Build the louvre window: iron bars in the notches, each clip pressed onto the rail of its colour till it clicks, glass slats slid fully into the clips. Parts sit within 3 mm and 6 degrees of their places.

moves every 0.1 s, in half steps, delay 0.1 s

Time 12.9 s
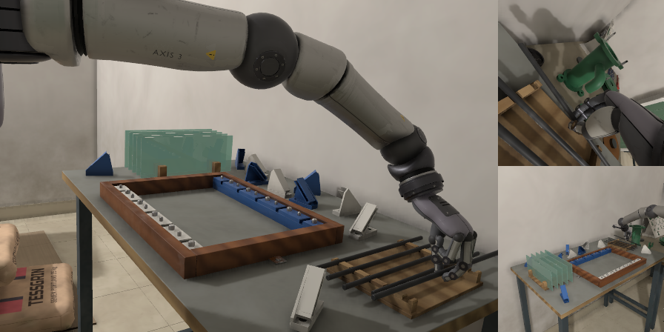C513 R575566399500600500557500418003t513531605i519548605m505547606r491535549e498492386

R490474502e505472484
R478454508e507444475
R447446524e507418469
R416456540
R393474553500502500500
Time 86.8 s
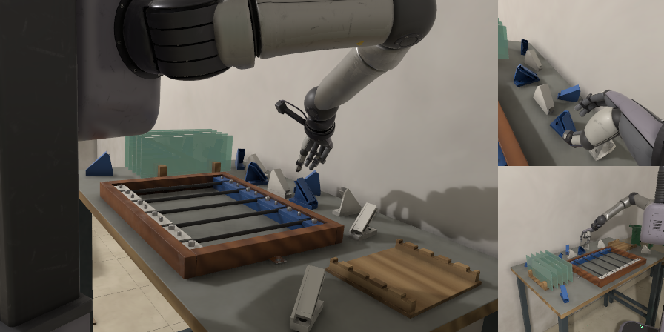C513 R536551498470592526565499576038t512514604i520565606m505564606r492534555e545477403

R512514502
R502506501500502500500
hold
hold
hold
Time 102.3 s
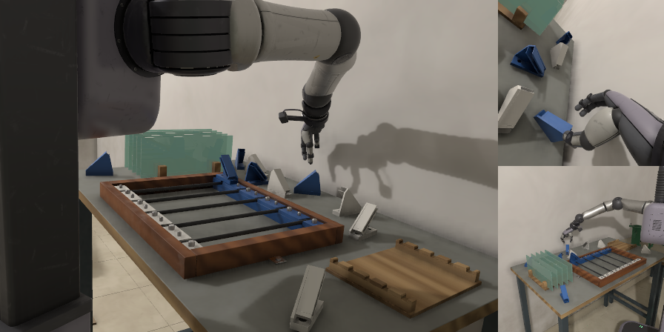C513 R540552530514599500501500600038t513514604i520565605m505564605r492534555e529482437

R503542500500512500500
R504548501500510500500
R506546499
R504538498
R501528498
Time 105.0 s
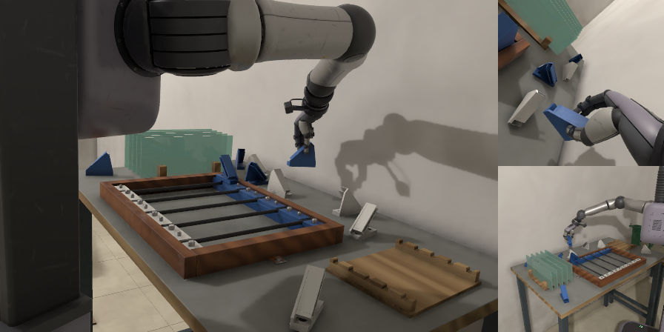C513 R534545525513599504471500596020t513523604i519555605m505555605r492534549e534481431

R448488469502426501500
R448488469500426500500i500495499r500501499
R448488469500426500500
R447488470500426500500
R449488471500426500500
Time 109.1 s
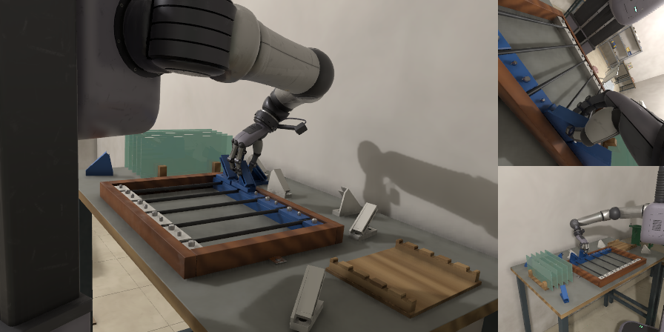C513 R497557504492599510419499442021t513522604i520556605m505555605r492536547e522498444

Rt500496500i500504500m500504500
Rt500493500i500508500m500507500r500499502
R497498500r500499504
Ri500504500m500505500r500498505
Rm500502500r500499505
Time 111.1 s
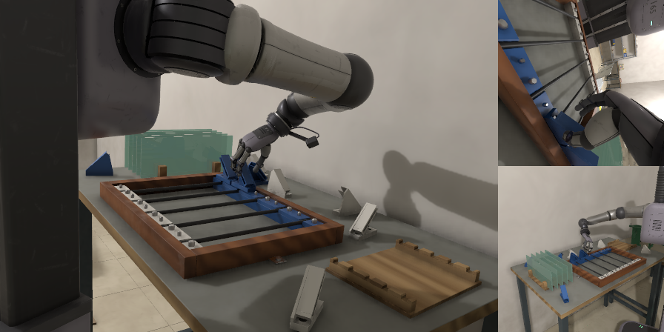C513 R499556498476591534418500443038t512514604i520565606m505565605r492534555e535500428

R473518483502500501500
R481524495
R487528503
R489534507
R488536511
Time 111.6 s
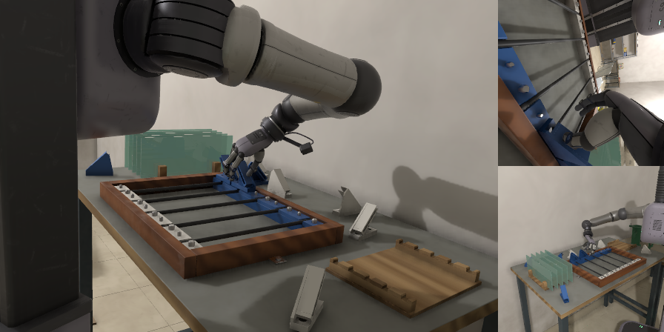C513 R495558495476589538417501444040t511512604i520565606m505565605r492534555e537502424

R487534513t503503501
R489534514
R489534514t505504502
R490526512
R491514508t506504502
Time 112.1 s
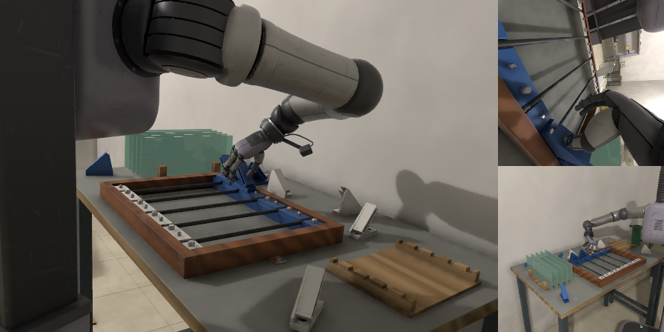C513 R495559495477589540416503446040t510512604i520565606m505565605r492534555e537503424

R493500505t506505502
R497486500t506505501
R500480497t504506500
R502478494
R502480494t498500499
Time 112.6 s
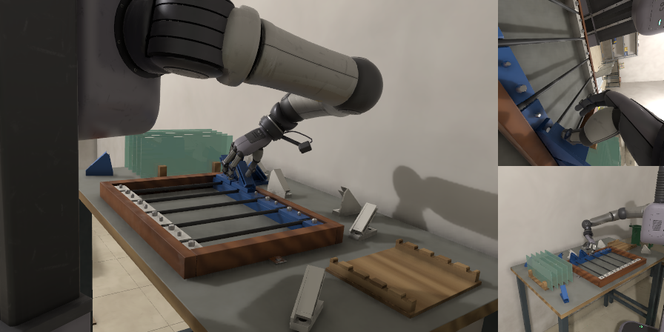C513 R494557495476590537417501444036t516516606i520565606m505565605r492534555e537501424

Rt497497499
R498496499t497497499
Rt498498500
hold
hold
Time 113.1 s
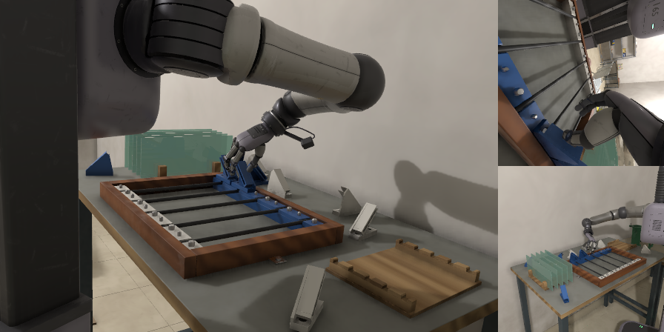C513 R495555494475590536417500444038t513514605i520565606m505565605r492534555e538500423

hold
hold
R497500500
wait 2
R511488499497510500500
R527476499494522501500
R551472497492538501500
R569478494489552501500e524492448
R582486494486562502500
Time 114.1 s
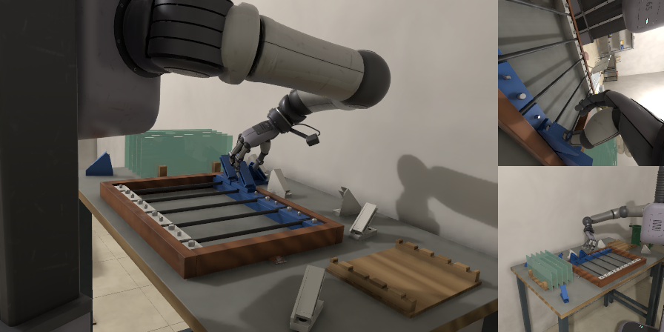C513 R500552494479591536411498454038t513514605i520565606m505565605r492534555e540498420

R587490493486566502500
R589492495486568502500
R588492496485568503500
R588494496485568503500
R589494498486568502500
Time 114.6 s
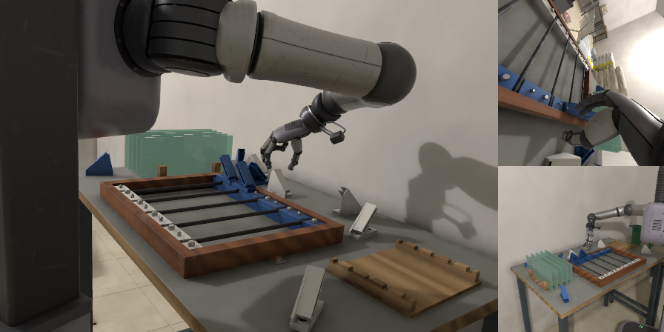C513 R520550493495594533400494503038t513514605i520565606m505565605r492534555e544496408

R591494496486566502500
R589492498486566502500e507488469
R588492496486566502500e504494475
R584494498486564502500e504492485
R578496499487560503500
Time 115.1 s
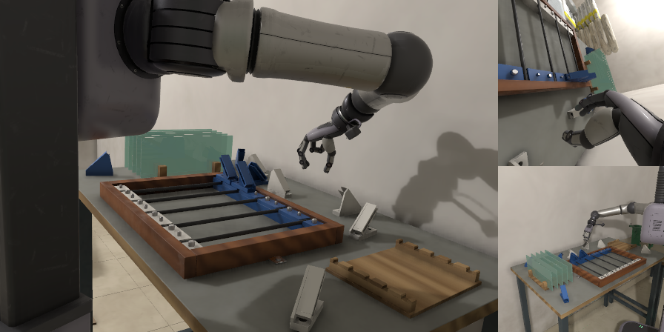C513 R540549491507598521415495552038t513514605i520565606m505565605r492534555e546493401

R568502498489552501500
R555506498492542501500
R542514498493532499500
R527518499496520499500
R511516499497510500500
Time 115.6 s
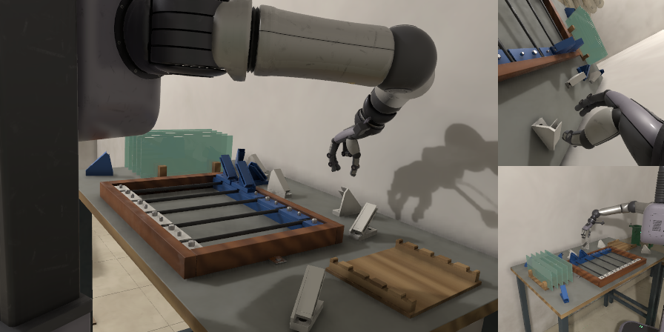C513 R556550491511599509441499580038t513514605i520565606m505565605r492534555e546491400

R502510501
R497504500
hold
hold
hold
R499520502
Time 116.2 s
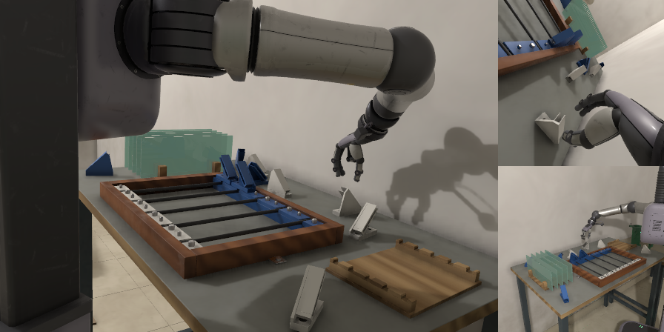C513 R557553490511599507444500583038t513514605i520565606m505565605r492534555e546492401

R502542501
R502558501501500498500
R503556503
R502544501
R500530503
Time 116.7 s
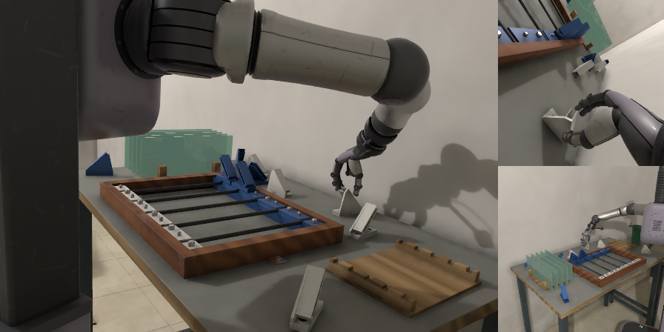C513 R558562491512599508444500583038t513514605i520565606m505565605r492534555e546495403

R499516502
hold
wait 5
R498496499
hold
hold
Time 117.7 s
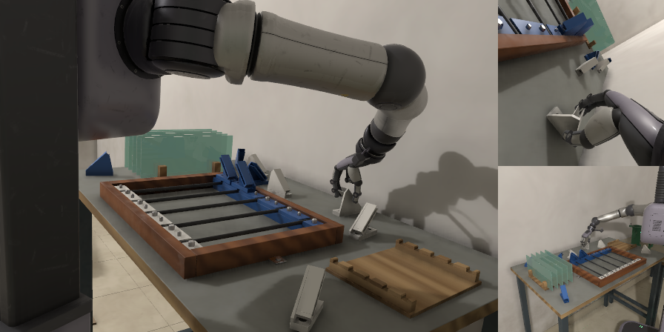C513 R558565491512599508444500583038t513514605i520565606m505565605r492534555e545497404

hold
Rt500505500i500495500m500496500
Rt500512500i500488500m500488500
Rt500505499i500497499m500498499
Rt500502500i500497500m500498500
Rt500500499i500498500m500499500
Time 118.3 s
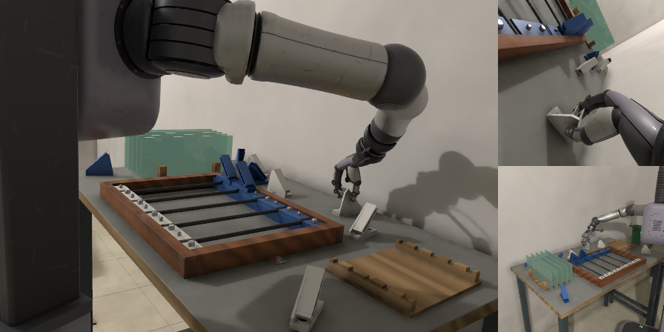C513 R558565491512599508444500583024t513522604i520558605m505558605r492534555e545497404

Rt500505499i499495499m500495499
Rt500510498i499494499m500494499r500500498
Rt500499500i500499500m500499500r500500501
Rt500503500i500498500m500499500r500501500
Rt500506499i500496499m500497499r500501498
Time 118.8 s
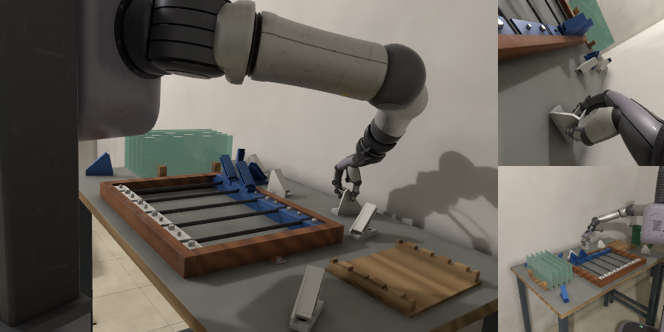C513 R558565491512599508444500583021t513522604i520555605m505556605r492534555e545497404

R499494502t501510497i499495498m500496498r500500497
R499476502r500500498
R497454500t500510497i499495499m500494498r500500498
R497430497t500509498r500500498e505476484
R497416497i500497500r500500498
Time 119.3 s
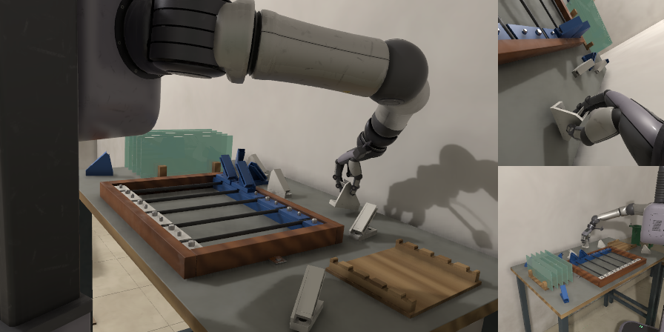C513 R559559491512599508444500583016t514525604i519551604m506556605r492534551e546494403

R497420500m499493498r500500498
R499436502
R497462500r500500498
R498482499
hold
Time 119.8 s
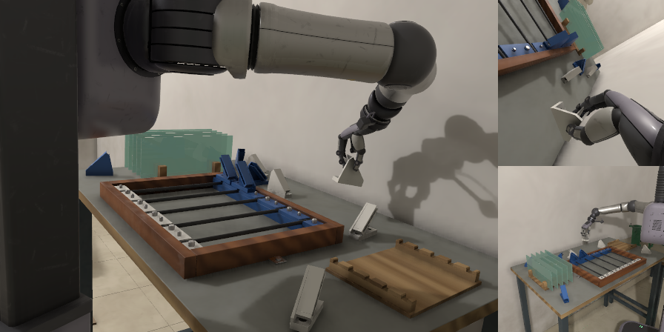C513 R558547491512599508444500583016t514525604i520551605m505555605r492534549e546490401

Rt499509498i500499500r500501499
R497498500
B499500499
Rt498507498m501494498r500501499 B491503499
Rt498505499i500500499m501495499 B478509500
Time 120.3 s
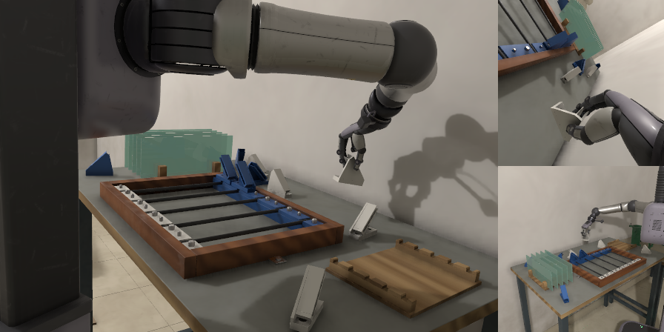C513 R559547491512599508444500583016t513525604i520551605m505555605r492535548e546490400

B464515500
Rt499506498m500495498 B455519499
Ri500500501 B452520499
B456518499
B465514500
